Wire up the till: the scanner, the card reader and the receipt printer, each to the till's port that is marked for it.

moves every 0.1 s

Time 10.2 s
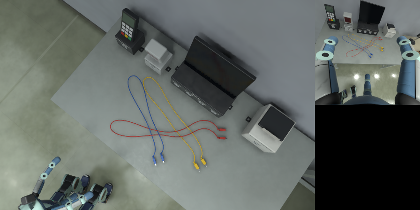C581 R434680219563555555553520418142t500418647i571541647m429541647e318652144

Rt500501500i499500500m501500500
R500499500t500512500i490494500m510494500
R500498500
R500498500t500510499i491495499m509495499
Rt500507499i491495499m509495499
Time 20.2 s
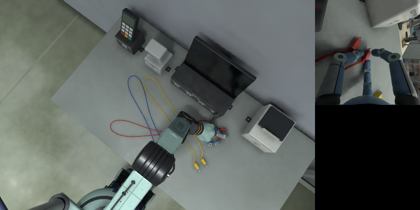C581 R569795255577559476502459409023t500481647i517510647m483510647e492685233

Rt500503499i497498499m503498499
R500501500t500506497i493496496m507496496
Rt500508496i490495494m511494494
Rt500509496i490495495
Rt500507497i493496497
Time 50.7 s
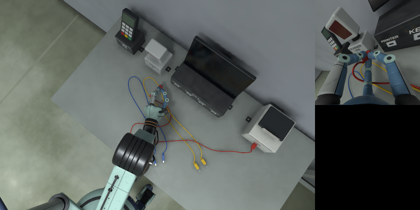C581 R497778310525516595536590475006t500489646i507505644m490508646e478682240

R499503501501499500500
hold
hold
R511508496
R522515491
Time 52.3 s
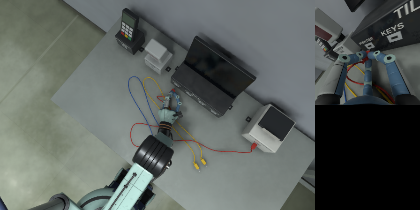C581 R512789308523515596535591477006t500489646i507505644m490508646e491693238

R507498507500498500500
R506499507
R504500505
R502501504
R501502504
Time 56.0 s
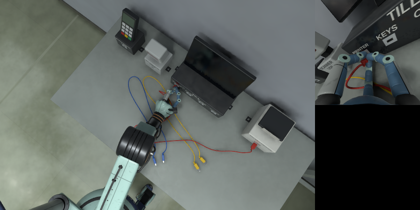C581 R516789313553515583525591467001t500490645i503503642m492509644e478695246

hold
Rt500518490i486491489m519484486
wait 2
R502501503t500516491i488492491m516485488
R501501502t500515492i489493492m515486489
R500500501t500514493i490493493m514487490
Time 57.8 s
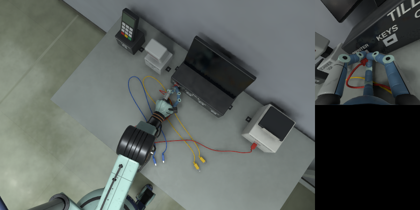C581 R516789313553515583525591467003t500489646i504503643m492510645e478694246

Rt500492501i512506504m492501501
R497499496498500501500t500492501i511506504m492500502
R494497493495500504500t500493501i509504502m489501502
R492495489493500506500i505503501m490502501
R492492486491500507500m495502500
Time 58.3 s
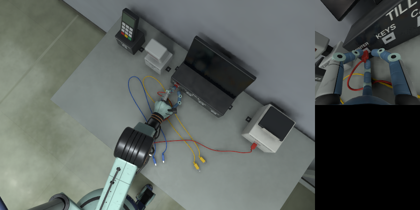C581 R515789311552521582522590463024t500480647i517510647m482510647e477688244

R491491485492500506500m500501500
R492492487494500504500
R495496492
R499499497499500501500
hold
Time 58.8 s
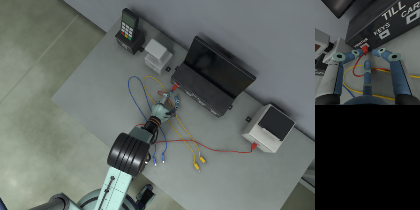C581 R511786305550534580515587453028t500479647i519511647m480511647e475679240

hold
R497489491497502499500t500496500i503502500m498501500
R496480481492505498500
R499479472486509497500
R503484466481512497500
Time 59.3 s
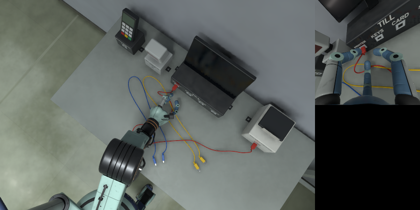C581 R510779297557541571513581443033t500475647i521513647m479512647e470669234

R505489466480513499500
R506492468481514502500
R506495470483515504500
R506496471485515504500
R507497472487514505500
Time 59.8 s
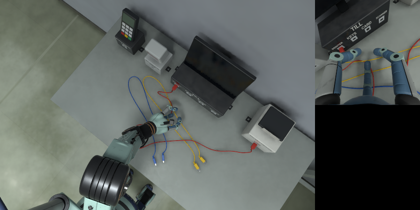C581 R514776279569562539493558419034t500474647i522513647m478512647e463656224

R507497473488514505500
R507497473489514504500
R507497474489515504500
R508498474488516503500
R508498474487516503500
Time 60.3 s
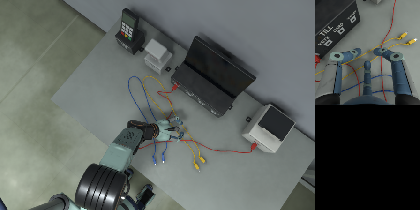C581 R517774263569572506467540414034t500474647i522513647m478512647e462653220

R508498474486518503500
R508498474484519503500
R508499475483521504500
R508499476483521505500
R508499478483521507500
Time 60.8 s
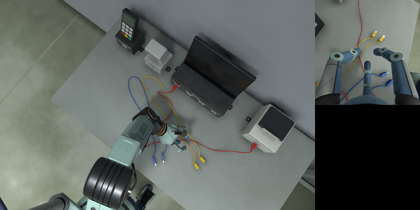C581 R521773248558572463436513424034t500474647i522513647m478512647e466657224

R507499480484522509500
R507499480485522511500
R508499481487521511500
R507499481489521512500
R507499481489521514500
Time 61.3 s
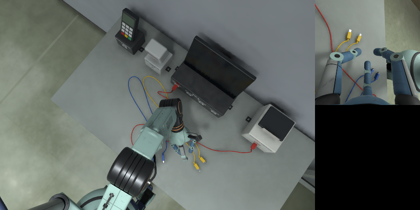C581 R523772236521567428412481456034t500474647i522513647m478512647e479668229

R508499481490520515500
R508500482492518514500
R504500488496511509500
R501500495
R499499500499501500500
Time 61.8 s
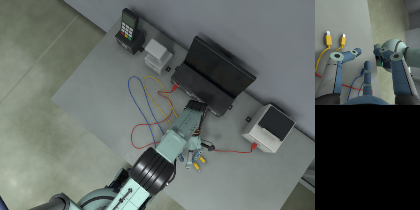C581 R525772229489559420410459482034t500474647i522513647m478512647e491677228

hold
hold
B500501500
B500504500
B500510500
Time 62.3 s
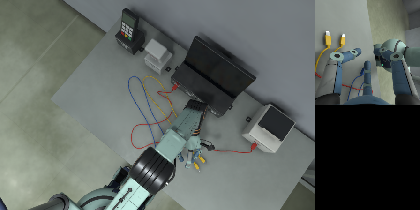C581 R525771229489559420410459483034t500474647i522513647m478512647e490678229

B500518500
R499500501 B501524500
B501528500
B501532500
B500533499
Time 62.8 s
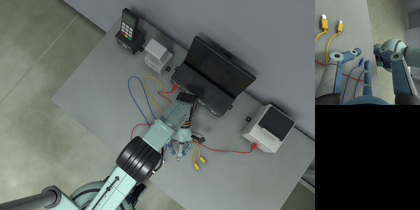C581 R515772238489559420410459483034t500474647i522513647m478512647e480678238

B500531499
B501528500
B501524500
B501519500
B500512500
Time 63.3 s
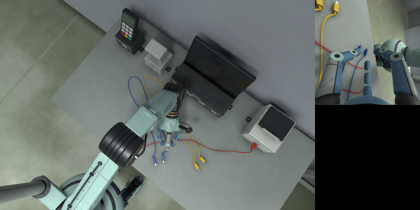C581 R503771247489559420410459483034t500474647i522513647m478512647e469678247

hold
hold
hold
hold
hold
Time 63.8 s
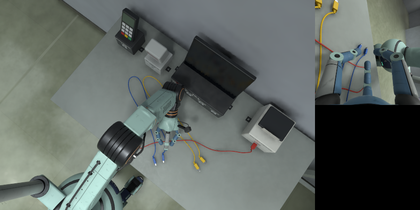C581 R503772248489559420410459483034t500474647i522513647m478512647e468678247

hold
hold
R500514500
R499527500
R499529500
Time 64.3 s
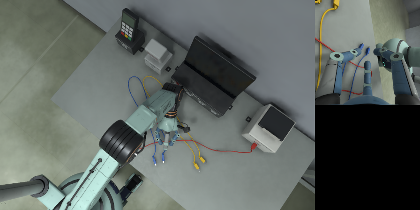C581 R502776248489559420410459483034t500474647i522513647m478512647e469681249

R499524500
R499514499
R500504500
hold
hold
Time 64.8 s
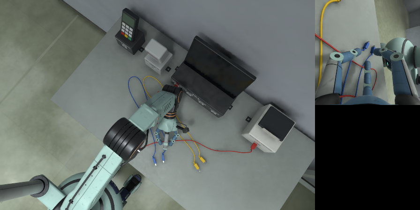C581 R502784248489559420410459483034t500474647i522513647m478512647e470685251

R498504493
R497509485500501500500
R496512479
R495513477
R496514480
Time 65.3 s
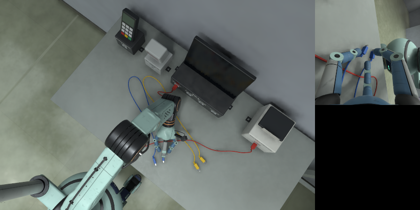C581 R500790238488559420410459484034t500474647i522513647m478512647e472684249

R497514485501501500500
R498513490
R499510493500500500500t500507500i494496500m506496500
R500507497t500513500i489493500m512493500
R500505499t500513499i489493499
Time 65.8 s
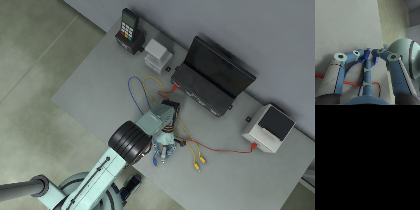C581 R499795234487559420410459484023t500481647i517510647m483510648e474686248

Rt500504499i495497498m506497498
Rt500506497i491495496m509495495
Rt500509496i489494494m512492493
Rt500509496i491495495m511493494
Rt500507497i494496496m508494495
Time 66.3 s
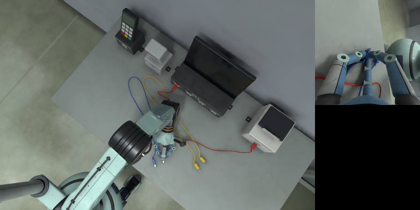C581 R499796234487559420410459484007t500487646i509505645m490507646e474687249

Rt500505497i496497497m506495496
Ri496497498
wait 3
Rt500507497i495497497m507494495
Ri494496497m508493495
R500498500t500508496i493495496m509492494
R500495501
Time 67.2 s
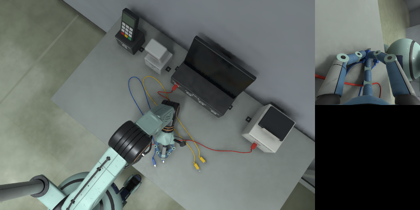C581 R499795234487559420410459484007t500487646i509505645m490507646e474686249

R500492500t500507497i496497498m507493496
R500490500t500506498i498499499m505494497
R500487500
R500485500
R500487500i498498499
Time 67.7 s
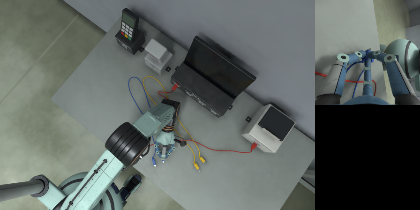C581 R499790234487559420410459484007t500487646i508505645m490507646e472682247

R500489500
R500493500
hold
hold
hold
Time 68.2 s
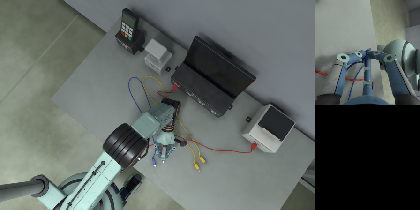C581 R499786234487559420410459484007t500487647i508505645m490507646e472680246

R500488500500498499500
R499476502499495497500m505493496
R495467507495490493500
R493464514491485489500t500507497m506492496
R491470521488482486500t500508496i497498498m507492495
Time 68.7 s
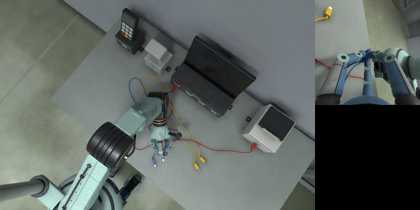C581 R498773237505554416409467473007t500487647i508504645m490506646e463671246

R489479526486482485500t500509495i496497497m508492494
R488488528486482485500i495497497m508491494
R488494528488481485500
R487498528491480484500i496497498
R487500528495479485500
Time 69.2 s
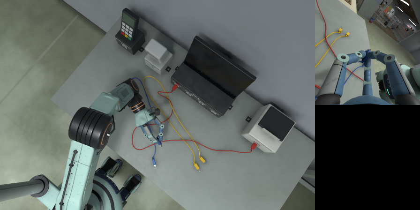C581 R492765254552525418418486444006t500487646i507504644m490506646e447676259

R487501528500478487500t500508496i498498499m507492495
R487501527504477488500t500507497i500499500m505493496
R488500527507476490500
R488500526508476491500
R488500526509477492500
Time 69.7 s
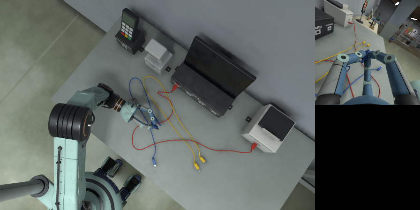C581 R487765270586516451449508414007t500487646i508504645m490506646e432676263

R489501526510476492500
R489500525511476493500
R489500525511476494500
R490500525511476495500t499509496m507493496
R490501525511475495500t499508496m506493496
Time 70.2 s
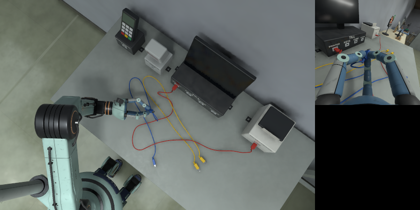C581 R481765285599510497494531405007t500487646i508504645m490506646e423675264

R490501525512476496500t499509495i498499499m507492495
R491500525512476498500t499510495i497498498m508491494
R491500525512476499500t499510495i497497498
R491501525513476500500t499509495
R491501526513476503500t499509495
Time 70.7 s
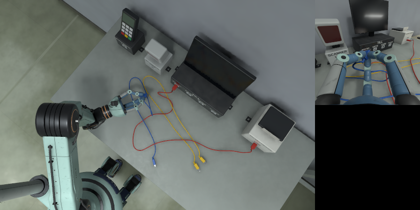C581 R476765299592503538531550419006t500487646i508504644m490506646e423677265

R492500526511477507500t499509495
R492499526510477510500
R492500526509478513500
R492500527508479515500
R492500529506479517500t500508496i493496496m510494494
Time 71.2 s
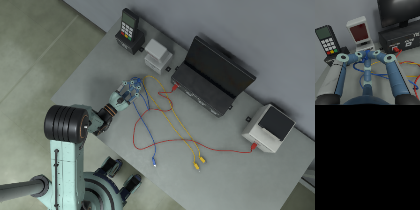C581 R471765315568509573547571448006t500487646i508504644m490506646e431673261

R492502532505479517500
R492505532504479517500
R494515532504479517500
R498524528504481515500
R503528517503484511500
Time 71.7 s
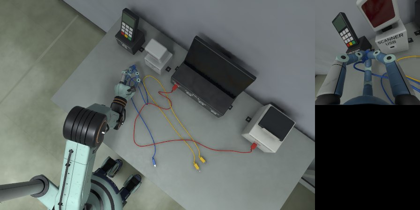C581 R465772333532517593537588471006t500487646i507504644m491507645e443676260

R506525506503488507500
R506516501
R503506499501498501500t500506497i495498497m507494496
R501500500t500505498i497498498m505495497
hold
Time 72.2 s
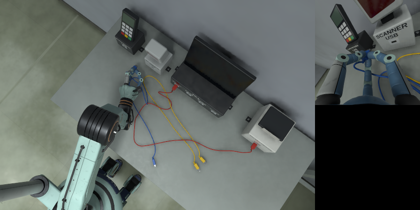C581 R466779334520516597534592478006t500487646i508504644m491507646e451683262

hold
hold
hold
R501500500
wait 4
R510508495
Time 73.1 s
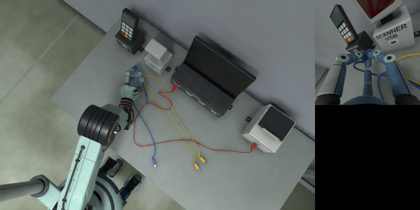C581 R467779334520516597534591478006t500487646i508504644m491507646e451683261

R521516490
R527520488
R528521489
R524516496
R518508504
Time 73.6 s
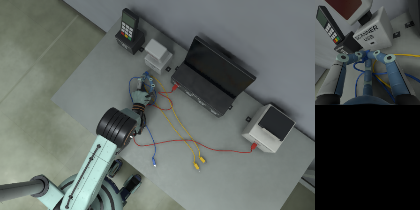C581 R481789330520516597534592478006t500487646i508504644m491507646e463692260

R510503504
hold
R500500500
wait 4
R499500500
hold
hold
hold
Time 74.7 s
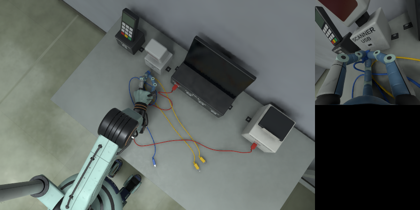C581 R482789331520516597534591478006t500487646i508504644m491507646e464693260

R504499504500501501500
R507497507
R506498506
R504500504499501500500
R502501504
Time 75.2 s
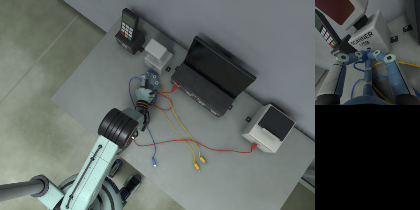C581 R485789333521517596533592477006t500487646i508504644m491507646e464693260

R501501505500500500500
R500502504
R500502503
hold
hold
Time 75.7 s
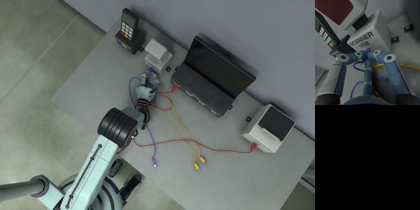C581 R485789335521517596533592477006t500487646i508504644m491507646e464694260

R501501501501500502500t500508496i493497496m509493494
R501501502502500503500t500511494i490495494m512491492
R502501503502500503500t500513493i488493492m515490490
R502501503t500514493i486492491m516489489
R501500503499502498500
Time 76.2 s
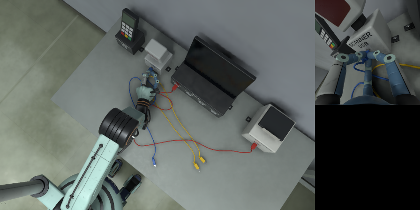C581 R485790335521515597529593479005t500488645i507504644m492507645e464695260

R501500504496504495500
R500500504495506493500
R500500504496509494500
R500500504498511497500
R500500503500512500500
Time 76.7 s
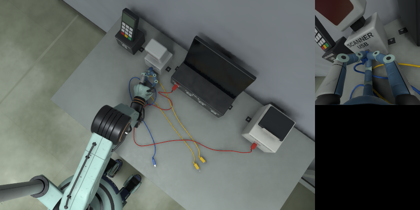C581 R485790336535518592534589470003t500488645i505503643m492508645e458693263

R500501503502512503500
R500501503504513504500
R501501503503512503500
R501501502501509501500
R501500502500506500500
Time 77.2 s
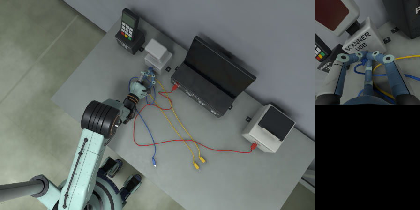C581 R485790336550517585523592468002t500488645i504503643m493508645e449694267

hold
hold
R502501501
Rt500516491i486492490m517486487
Rt500522487i480488483m524482480
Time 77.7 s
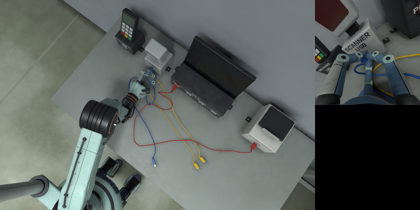C581 R485790336553517583523592467002t500488645i504503643m494508644e448694268

R503501502t500523486i479488482m525481479
R504501502
R504502503
R505502504t500522487i480488483m522481480
R506502504
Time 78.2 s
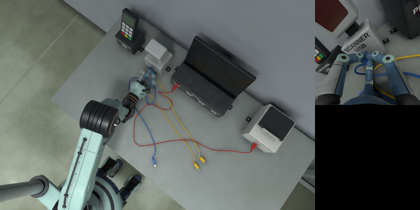C581 R486790336553516583523592468001t500489645i504502642m496509644e449694268

R506502505
R506502506t500521487i481489484m521481481
R503501505t500515491i484493488m516483485
R501501505t500512493i488496492m511486489
Rt500508496i493498496m507488493
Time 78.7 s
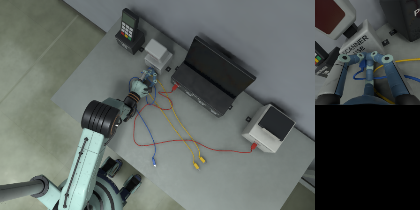C581 R488790337553516583522592467000t500492644i502499641m499509643e450695267

Rt500505498i497501499m502491497
Rt500505498i498501500m501491498
Rt500506498i496501499m502490497
R500501502t500507497i495500498m504489496
R501501500t500508496i493499497m505489494
R502500499i494500497m505489495
R502500498t500507497i496501499m503490496
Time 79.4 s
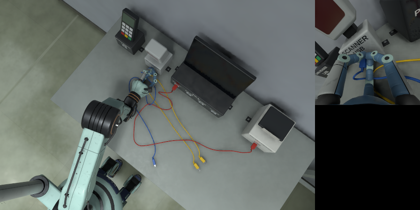C581 R488790337553517583522592467000t500490645i504499642m499509644e450695267

R502500496t500506498i497502500m501491498
R501499494t500499500i505506504m493496502
R500499493t500501500i503505503m496496501
R498498492t500497500i506506503m495499501
R495498491500500501500t500491501i510507502m490504501
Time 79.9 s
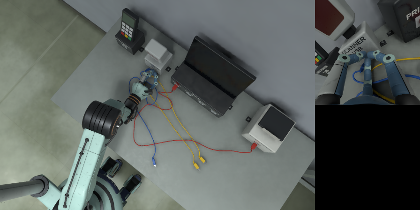C581 R488789334553517583522592467003t500489646i508504645m493505646e451693267

R492497491501502504500t500486501i513509502m486507501
R490496492501504508500t500489500i511507500m488506500
R487495494502506513500i507504500
R486495496502508515500
R486495498502508515500
